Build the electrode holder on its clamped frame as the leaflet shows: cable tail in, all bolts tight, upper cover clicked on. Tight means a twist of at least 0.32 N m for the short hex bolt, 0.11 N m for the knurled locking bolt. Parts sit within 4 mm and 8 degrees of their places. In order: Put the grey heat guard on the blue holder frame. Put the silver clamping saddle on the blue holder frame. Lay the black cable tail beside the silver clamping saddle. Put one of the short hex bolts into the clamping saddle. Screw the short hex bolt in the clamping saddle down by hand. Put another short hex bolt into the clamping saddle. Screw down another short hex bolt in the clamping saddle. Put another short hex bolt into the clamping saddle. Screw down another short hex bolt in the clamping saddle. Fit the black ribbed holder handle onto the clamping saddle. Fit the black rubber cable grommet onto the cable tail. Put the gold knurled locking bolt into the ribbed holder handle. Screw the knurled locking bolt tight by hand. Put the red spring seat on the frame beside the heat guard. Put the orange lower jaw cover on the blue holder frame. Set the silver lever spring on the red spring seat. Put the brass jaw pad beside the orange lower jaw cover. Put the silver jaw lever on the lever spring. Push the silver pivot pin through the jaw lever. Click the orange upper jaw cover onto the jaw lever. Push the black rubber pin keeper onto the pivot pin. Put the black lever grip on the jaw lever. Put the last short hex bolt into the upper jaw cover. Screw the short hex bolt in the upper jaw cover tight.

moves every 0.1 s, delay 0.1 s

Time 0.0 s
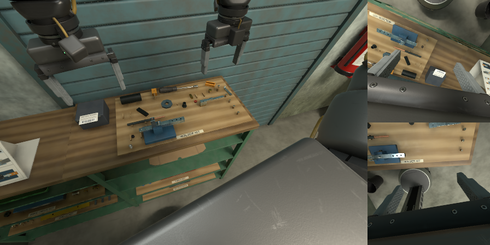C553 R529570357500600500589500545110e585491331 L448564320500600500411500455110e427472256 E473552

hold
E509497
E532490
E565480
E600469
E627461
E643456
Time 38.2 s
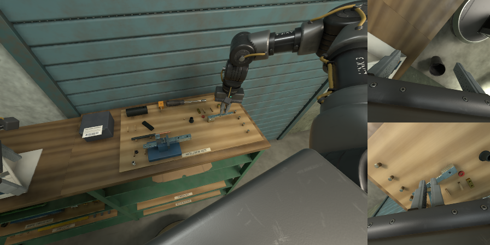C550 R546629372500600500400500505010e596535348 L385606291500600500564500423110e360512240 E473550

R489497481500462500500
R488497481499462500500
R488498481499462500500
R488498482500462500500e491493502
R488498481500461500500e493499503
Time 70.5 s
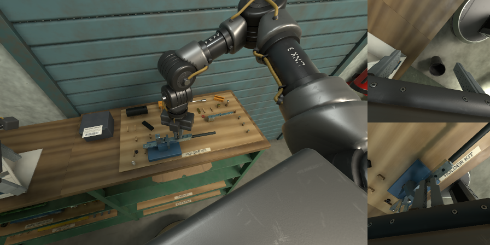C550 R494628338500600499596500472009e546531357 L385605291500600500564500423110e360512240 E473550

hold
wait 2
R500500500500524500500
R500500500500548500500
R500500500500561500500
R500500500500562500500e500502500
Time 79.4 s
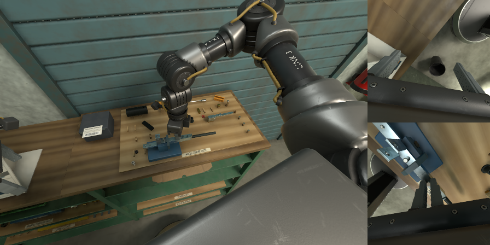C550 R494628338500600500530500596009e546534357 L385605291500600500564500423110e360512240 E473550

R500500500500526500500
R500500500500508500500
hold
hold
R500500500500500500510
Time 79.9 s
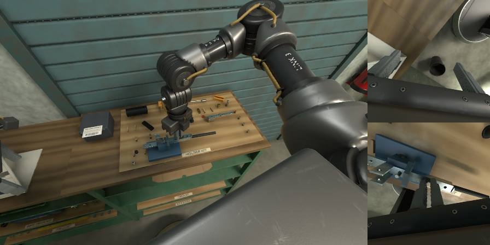C550 R494628338500600500569500573009e547536358 L385605291500600500564500423110e360512240 E473550

R500500500500500500509
hold
hold
R501500500500496500500
R501500500500475500500e499495499
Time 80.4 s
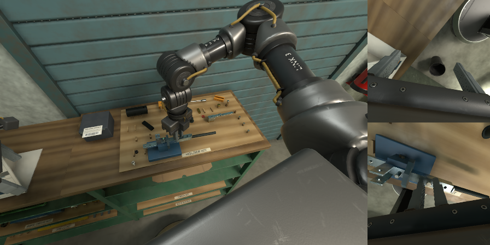C550 R494628338500600500568500573018e547536358 L385605291500600500564500423110e360512240 E473550

R500500500500453500500
R500500500500439500500
R500500499500437500500e499494499
R500499500500437500500
R500499500500437500500
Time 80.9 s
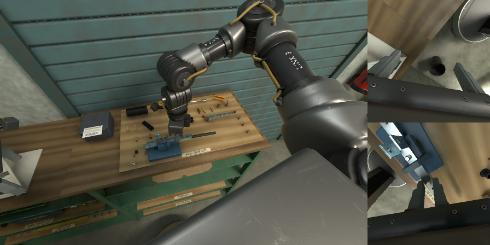C550 R495629338500600500501500600018e546534357 L385606291500600500564500423110e360512240 E473550

R500500500500437500500e499495499
R500500500500437500500
R500500500500436500500
R500500500500436500500e499495499
R500500500500436500500
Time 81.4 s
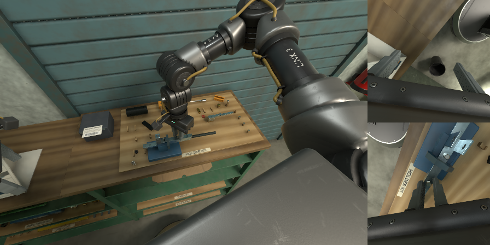C550 R494628338500600500412500547018e545532357 L385605291500600500564500423110e360512240 E473550

R500500500500436500500
R500500499500437500500e499494499
R500500500499437500500
R500499500499438500500
R500499500500437500500e498494498
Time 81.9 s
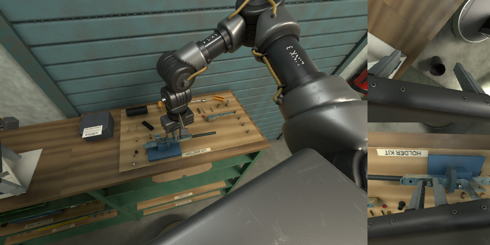C550 R494629338500600500417500444018e544529356 L385605291500600500564500423110e360512240 E473550

R500500500500437501500
R500500500500436501500
R501500500500437500500e498494498
R501499500500437500500
R500500500500437500500
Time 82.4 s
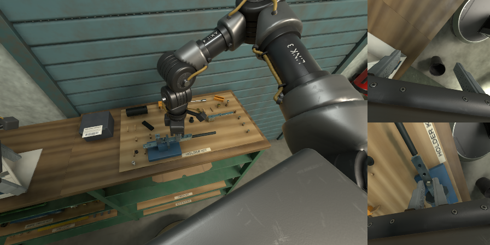C550 R494629338500600500512500401018e544527355 L385605291500600500564500423110e360512240 E473550

R500500500500437500500
R500500500500437500500e497494498
R500500500499441500482
R500500500500461500500
hold
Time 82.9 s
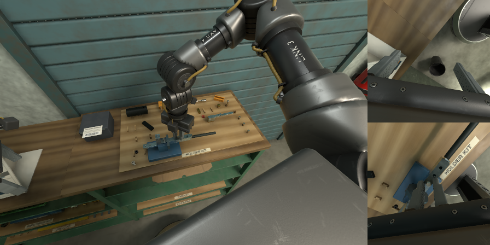C550 R494629338500600500593500463018e542525354 L385606291500600500564500423110e360512240 E473550

R500499500500497500500
hold
hold
R500500500500505500500
R500500500500525500500
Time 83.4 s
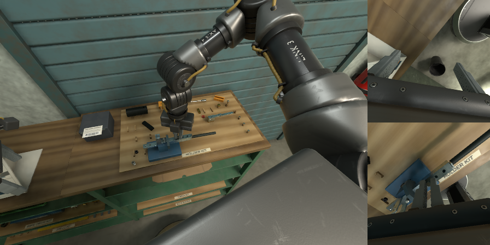C550 R494629338500600500597500478009e542524354 L385606291500600500564500423110e360512240 E473550

R500500500500547500500e502503501
R500500500500559500500
R500500500500563500500
R500500500500563500500e501504501
R500500500501564500500
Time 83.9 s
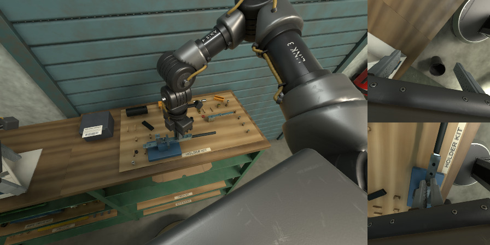C550 R494629338500600499557499418009e543526355 L385605291500600500564500423110e360512240 E473550

R500500500501563500500
R500500500500563500500
R500500500500563500500e502503501
R500500500500563500500
R500500500501563500500
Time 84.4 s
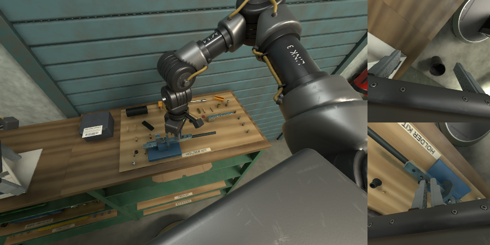C550 R494629338500600499453499412009e544528356 L385605291500600500564500423110e360512239 E473550

R500500500500564500500
R500500500500564500500e500503501
R500500500500564500500
R500500500500563499500
R500500500500563499500
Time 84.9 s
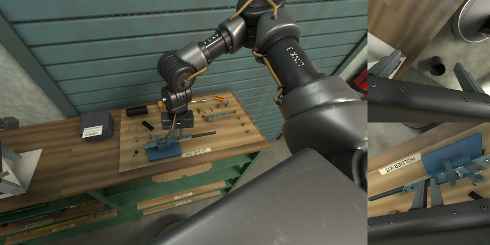C550 R494629338500600500400500502009e545531356 L385605291500600500564500423110e360512240 E473550

R500500500500563500500e502503501
R500500500500564500500
R500500500500563500500
R501500500500564500500e502504501
R501500500500564500500
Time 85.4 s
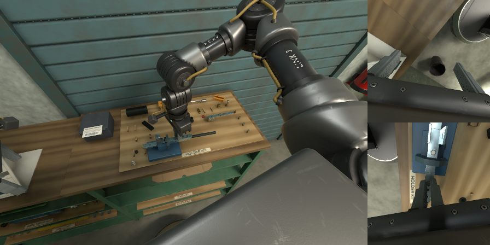C550 R494629338500600500454500589009e546533357 L385605291500600500564500423110e360512240 E473550

R501500500500563500500
R501500500500563499500
R501500500500559500500e500502500
R500500500500539500500
R500500500500517500500
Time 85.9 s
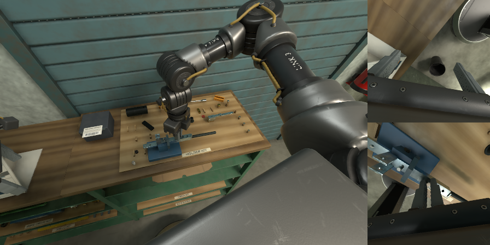C550 R494629338500600500557500582009e546535358 L385605291500600500564500423110e360512239 E473550

hold
hold
R501500500500500500510
R501500500500500500509
hold
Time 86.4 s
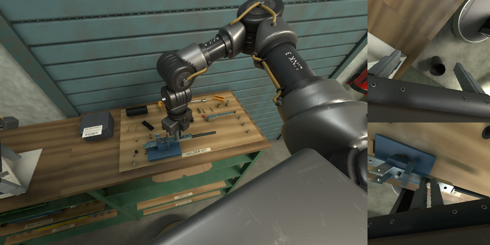C550 R494629338500600500568500573011e546535358 L385605291500600500564500423110e360512239 E473550

hold
R500500500500496500500
R499500500500476500500
R499500500500453500500
R500499499500439500500
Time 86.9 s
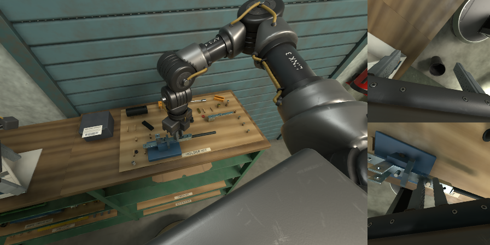C550 R494629338500600500552500585018e546535358 L385605291500600500564500423110e360512239 E473550

R501499499500437500500e499494499
R500500500500436500500
R500500500500437500500e497492498
R500500500500437500500
R500500500500437500500
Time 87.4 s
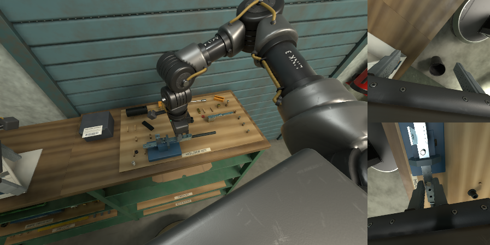C550 R494629338500600500458500591018e545533357 L385605291500600500564500423110e360512240 E473550

R500500500500437500500
R500500500500436500500e499494499
R501499500500436500500
R500499500500437500500
R500500500500437500500e499496499
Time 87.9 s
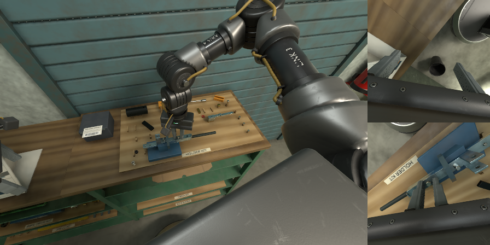C550 R494629338500600500400500505018e545531356 L385605291500600500564500423110e360512240 E473550

R500500500500437500500
R500500500500437500500e498493498
R500500500500437500500
R500500500500437500500
R500500499499436500500e499496499
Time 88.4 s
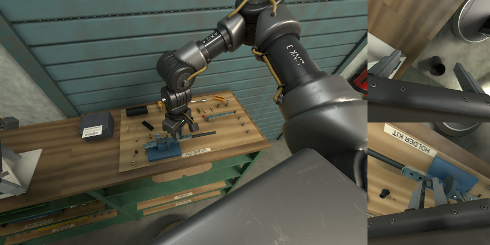C550 R494629338500600500449500414018e544528356 L385605291500600500564500423110e360512239 E473550

R500500500499437500500
R500500500500438500500e498493498
R500500500500438500500
R500499500500437500500
R500499500500437500500e500494499
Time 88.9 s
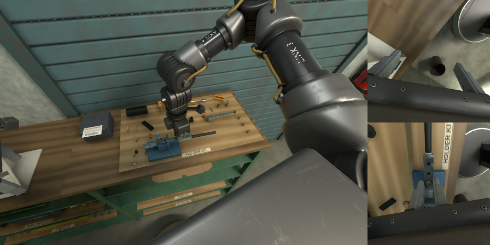C550 R494629338500600500553500415018e543526355 L385605291500600500564500423110e360512239 E473550

R501500500500440500482
R501500500500461500500
R500500500
hold
R500500500500504500500
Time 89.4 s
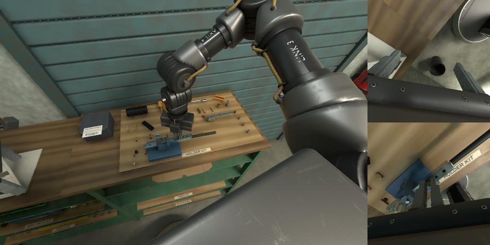C550 R495629338500600500597500478009e542524354 L385605291500600500564500423110e360512240 E473550

R500500500500524500500e500499500
R500500500500547500500
R500500500500560500500
R500500500500563500500
R500500500500563500500e503504502
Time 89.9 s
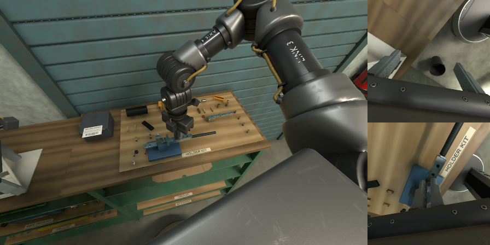C550 R494629338501600500573499431009e543525355 L385605291500600500564500423110e360512240 E473550

R500500500500564500500
R500500500501562500500
R500500500501564500500e501503501
R500500500500564500500
R500500500500563500500
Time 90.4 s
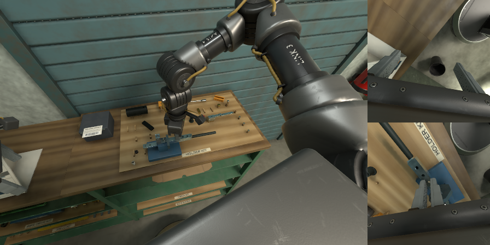C550 R494629338500600500463500407009e544528356 L385605291500600500564500423110e360512240 E473550

R500500500500563500500
R500500500501563500500e501504501
R500500500500563500500
R500500500500563500500
R500500500500562500500e501502501
